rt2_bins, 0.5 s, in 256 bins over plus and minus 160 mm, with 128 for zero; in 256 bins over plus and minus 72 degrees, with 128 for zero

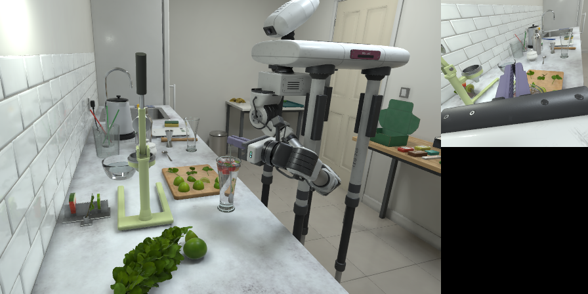R 500 314 1140, 50 -86 4, -87 -50 3, 6. Base. Camera 803 1094 1376, -31 -90 -30, -95 31 4

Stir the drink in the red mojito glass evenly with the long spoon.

0 137 108 129 137 132 128 254 128 128 128
